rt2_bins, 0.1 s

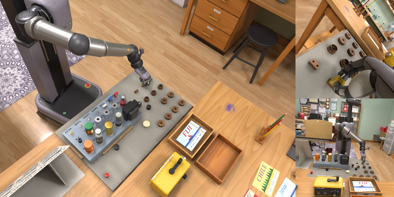R 582 25 48, 0 0 -100, 97 -26 0, 16, tips 13 25 104, 20 54 105, 5 53 106, -8 34 56. Base. Camera 864 -747 1089, -17 54 -82, 89 44 11

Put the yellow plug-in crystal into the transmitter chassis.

0 128 128 128 128 128 128 229 128 129 128 128 127 128 128 125 128 128 128 128 128 128 128
